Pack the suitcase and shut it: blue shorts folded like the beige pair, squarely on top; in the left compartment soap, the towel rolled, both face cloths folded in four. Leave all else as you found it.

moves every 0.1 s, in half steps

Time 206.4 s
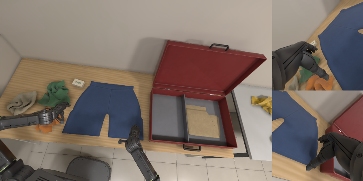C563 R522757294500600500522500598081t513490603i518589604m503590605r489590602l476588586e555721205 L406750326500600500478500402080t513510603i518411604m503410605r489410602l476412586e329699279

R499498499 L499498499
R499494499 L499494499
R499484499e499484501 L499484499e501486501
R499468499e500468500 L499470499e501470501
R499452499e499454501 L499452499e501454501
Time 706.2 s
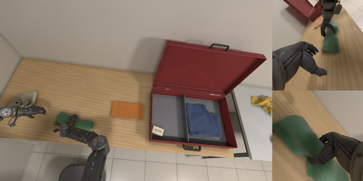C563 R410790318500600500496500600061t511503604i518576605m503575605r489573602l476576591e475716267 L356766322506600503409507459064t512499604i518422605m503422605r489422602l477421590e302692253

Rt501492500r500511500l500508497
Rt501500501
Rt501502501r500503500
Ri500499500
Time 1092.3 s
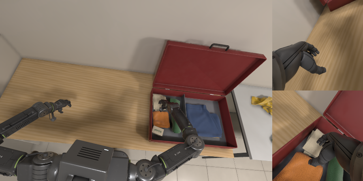C563 R582771351487598487498513599060t513503604i517576605m503576605r489577602l478574592e599693267 L404752332500600500438500422050t512492605i518430605m503430605r489429602l477427592e349685256

R500484503
hold
R499496499501500501500
hold
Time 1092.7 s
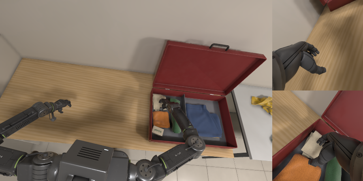C563 R582769352487598489498511599060t513503604i517576605m503576605r489577602l478574592e599692267 L404752332500600500438500422050t512492605i518430605m503430605r489429602l477427592e349685256

hold
hold
R511484500501500499500t500503500i500498500m500499500r500497500l499501500
R522468504503502497500t500510500i500494500m500498500
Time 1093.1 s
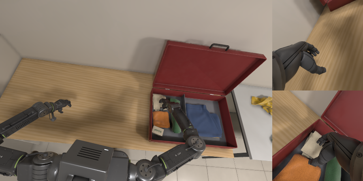C563 R583768352486599490498510599059t513504604i517575605m503576605r489575602l477574592e600692266 L404752332500600500438500422050t512492605i518430605m503430605r489429602l477427592e349685256

R532454506504504496500t500504500i500497500m500499500
R535450506504504496500t500499500i500499500m500498500
R537452507504504496500m500499500l500501500
R539454507504504496500t500499500i500498500m500497500r500497500l500498500
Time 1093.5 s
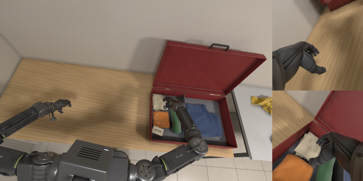C563 R589761354488599492500508600055t513506604i517573605m504574605r489574602l477575592e601690264 L404752332500600500438500422050t512492605i518430605m503430605r489429602l477427592e349685256

R544460509503504494500t500505500m500499500
R548466510502504493500t501513499i500493500m500498500l500498500
R553474514500502492500t500503500i500498500
R556476516499502493500t500497500i500501500m500498500
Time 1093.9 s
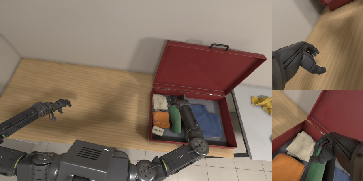C563 R597756356492599493502507600044t513513604i517568605m504572605r489571602l478570593e601689264 L404752332500600500438500422050t512492605i518430605m503430605r489429602l477427592e349685256

R556480516499504493500l499503499
R556480516500504492500e492492518
R557480515500504492500t500499500
R559480517500504492500
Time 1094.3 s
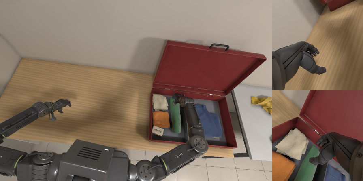C563 R606752359496600493504507600050t513508604i517571605m504571605r489571602l478570593e600688267 L404752332500600500438500422050t512492605i518430605m503430605r489429602l477427592e349685256

R559480517500504492500
R555482515
R539486510500502494500
R521490505
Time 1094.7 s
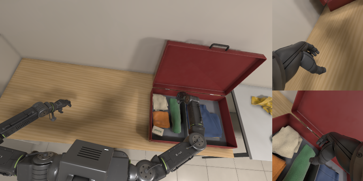C563 R614750361499600493506507600050t513508604i517571605m504571605r489571602l478570593e598688270 L404752332500600500438500422050t512492605i518430605m503430605r489429602l477427592e349685256

hold
hold
hold
hold
R481514503t500502500i500499500r500497500l499500499
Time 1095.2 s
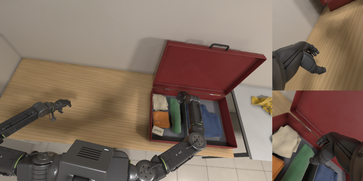C563 R615750361499600493506507600050t513508604i517571605m504571605r489571602l478570593e598688271 L404752332500600500438500422050t512492605i518430605m503430605r489429602l477427592e349685256

R464528511501500501500t500510500i500495500m500497500l499500499
R448540515503500503500t500503500i500497500m500498500l499504499
R444544519t500508500i500496500m500497500l499502498
R443544517503500503500t500497500i501500500m500499500l500501499
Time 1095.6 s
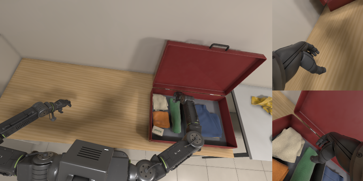C563 R607756364498600494506506600040t513515604i517567605m504568605r489568602l477570593e597690273 L404752332500600500438500422050t512492605i518430605m503430605r489429602l477427592e349685256

R443544517l500500499
R443544517503500503500i500501500
R446544515t499500500i500499500m500498500r500498500l500500499
R457544512503500503500t500506500i500497500l500498499e482516525
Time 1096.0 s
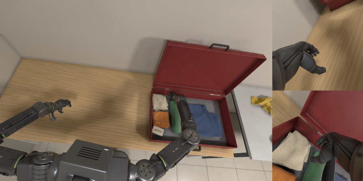C563 R598764367497600495506506600043t512512604i518567605m504567605r489568602l477569592e595693276 L404752332500600500438500422050t512492605i518430605m503430605r489429602l477427592e349685256

R471542510t500501500i500498500l500499500
R484542509t501507499i500497500m500498499l500499500
R490540507500500503500t500498500i500501500m500499500
R491542505i500501500
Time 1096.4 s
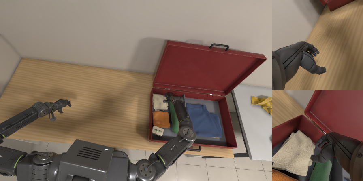C563 R595771369495600495506505600037t513516604i518565605m504565605r489567602l477568592e592696279 L404752332500600500438500422050t512492605i518430605m503430605r489429602l477427592e349685256

R491540505i500501500
R491540505
R491540505
R494536503
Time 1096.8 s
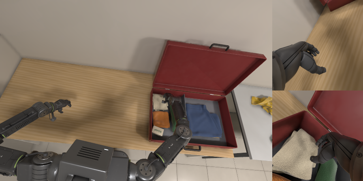C563 R594777370495600495506506600040t512513604i518566605m504565605r489567602l477568592e588700282 L404752332500600500438500422050t512492605i518430605m503430605r489429602l477427592e349685256

R496528501
R499524499
R499522499501500501500
R500522497
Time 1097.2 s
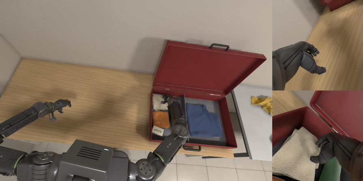C563 R594782371494600495506505600040t512513604i518566605m504565605r489567602l477568592e586704284 L404752332500600500438500422050t512492605i518430605m503430605r489429602l477427592e349685256

R500524497
R499522499
R499522499
R500516497m500501500
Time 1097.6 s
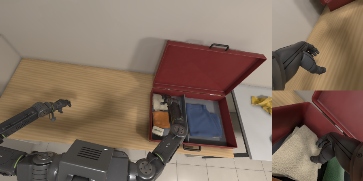C563 R594785371494600495506505600039t512513604i518565605m504565605r489567602l477568592e584706285 L404752332500600500438500422050t512492605i518430605m503430605r489429602l477427592e349685256

hold
hold
R500502497
R500494497
R500482497m499501500
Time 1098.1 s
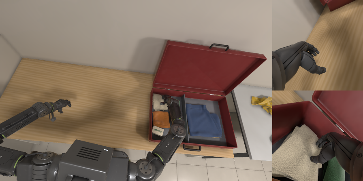C563 R594786371494600496506505600039t513513604i518565605m504565605r489567602l477568592e583707285 L404752332500600500438500422050t512492605i518430605m503430605r489429602l477427592e349685256

R502474496
R502468496m499502501
R502466496
R500464494t500498500i500502500m500502500r500502500l499502500
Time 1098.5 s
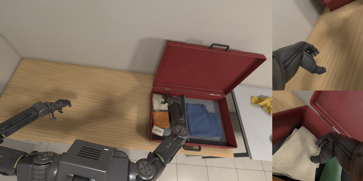C563 R594782371494600495506505600040t512513604i518565605m503567606r489567602l477568592e586704283 L404752332500600500438500422050t512492605i518430605m503430605r489429602l477427592e349685256

R509454492499500499500e520466490
R516444488500500497500
R522436485m501500500
R523432484500500497500
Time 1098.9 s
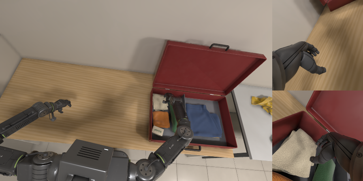C563 R596774370496600495506505600043t512512604i518567605m503568605r489568602l477570592e590698280 L404752332500600500438500422050t512492605i518430605m503430605r489429602l477427592e349685256

R525430483499500496500
R526432481t500497500i500503500m500502500r500502500l500502500
R532438479502500496500m500503500r500503500
R541444476t500497500i500503500
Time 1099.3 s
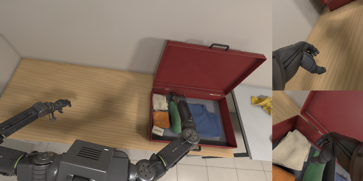C563 R600763367498600495506505600047t512510604i518569605m504569605r489570602l477571592e595693276 L404752332500600500438500422050t512492605i518430605m503430605r489429602l477427592e349685256

R549450474504500499500l500501500
R552452474504500499500
R553452472504500499500
R551452472504500499500
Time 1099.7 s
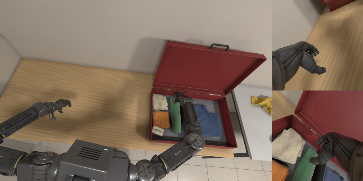C563 R609755363499600498506503600050t512508604i518570605m504570605r489571602l477572592e598690270 L404752332500600500438500422050t512492605i518430605m503430605r489429602l477427592e349685256

R551452472504500499500
R548454475504500499500
R536466480
hold
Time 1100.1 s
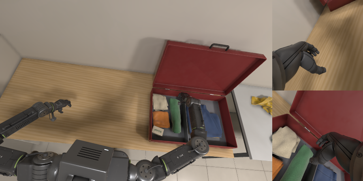C563 R616748359500600500506500600050t512508604i518570605m504570605r489571602l477572592e601688265 L404752332500600500438500422050t512492605i518430605m503430605r489429602l477427592e349685256

hold
hold
hold
R498472483507500499500t500503500i500497500m500497500r500497500l500497500
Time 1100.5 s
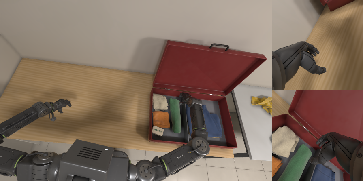C563 R617747359500600500506500600050t512508605i518570605m504570605r489571602l477572592e601687265 L404752332500600500438500422050t512492605i518430605m503430605r489429602l477427592e349685256

R497444470513500499500t501508500i500496500m500498500
R497420459518500499500t500502500i500497500
R498412453521500499500t501509499i500495500m500497500
R496412452521500499500t500498500i500501500m500499500
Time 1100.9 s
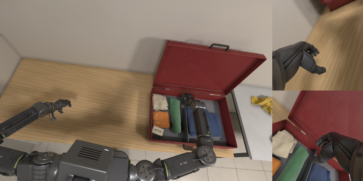C563 R617735353501599510507490599039t513515604i518566605m504567605r489568602l477569592e604684255 L404752332500600500438500422050t512492605i518430605m503430605r489429602l477427592e349685256

R496414455521500499500t500499500i500499500m500498500r500498500l500498500
R495416456518500499500t500497500m500499500
R495418456518500499500l500499500
R495418456518500499500
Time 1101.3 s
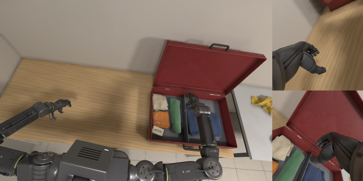C563 R616722347502598521507479598041t513513604i518566605m504566605r489567602l477568592e606681242 L404752332500600500438500422050t512492605i518430605m503430605r489429602l477427592e349685256

R493420457518498499500
R492422456518498499500
R493422457518498499500e498496442
R493422457518500499500e497502443 Le500502500
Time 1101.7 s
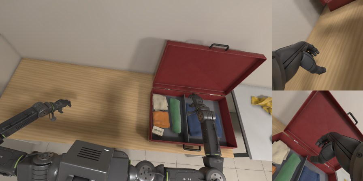C563 R615709340503595531506469595041t513513604i518566605m504566605r489567602l477568592e606679232 L404752332500600500438500422050t512492605i518430605m503430605r489429602l477427592e349685256

R493426460517500501500
R494446470513500502500
hold
hold
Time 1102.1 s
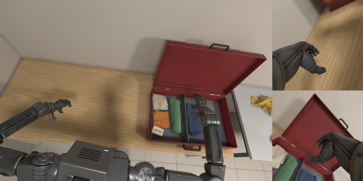C563 R615701336502593537506463593041t513513604i518566605m504566605r489567602l477568592e606679225 L404752332500600500438500422050t512492605i518430605m503430605r489429602l477427592e349685256

hold
hold
hold
B502497500
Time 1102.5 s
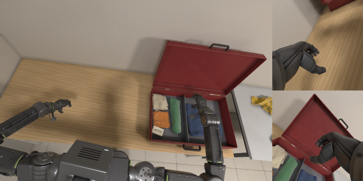C563 R615701336502593537506463593041t513513604i518566605m504566605r489567602l477568592e606679225 L404752332500600500438500422050t512492605i518430605m503430605r489429602l477427592e349685256

B506487500
B513473500
R510506502500500500500 L508498500 B519461499
B524452499
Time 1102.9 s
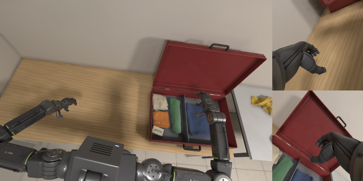C563 R627701341503593537506463593041t513513604i518566605m504566605r489567602l477568592e616679229 L417752337500600500438500422050t512492605i518430605m503430605r489429602l477427592e359685261

B526447499
B526448499
B523454499
B519463500
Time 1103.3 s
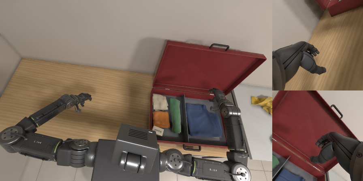C563 R650702350502593537506463593041t513513604i518566605m504566605r489567602l477568592e637679238 L440752347500600500438500422050t512492605i518430605m503430605r489429602l477427592e381685270

B512475500
B505489500
hold
hold
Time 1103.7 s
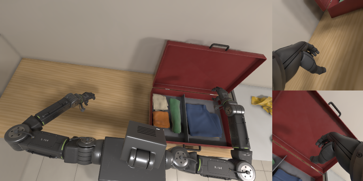C563 R654701351503593537506462592041t513513604i518566605m504566605r489567602l477568592e644679240 L443752348500600500438500422050t512492605i518430605m503430605r489429602l477427592e387684272

hold
hold
hold
hold
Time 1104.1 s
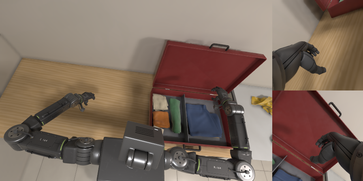C563 R654701352502593537506463593041t513513604i518566605m504566605r489567602l477568592e644679241 L444752348500600500438500422050t512492605i518430605m503430605r489429602l477427592e387685273

hold
hold
hold
hold
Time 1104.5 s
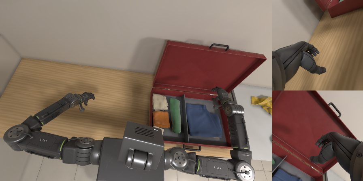C563 R653701352503593537506463593041t513513604i518566605m504566605r489567602l477568592e644679240 L443752348500600500438500422050t512492605i518430605m503430605r489429602l477427592e387685273

hold
hold
R497470511507500499500r500499500l500499500
R492440527513500499500t500506500i500497500m500498500
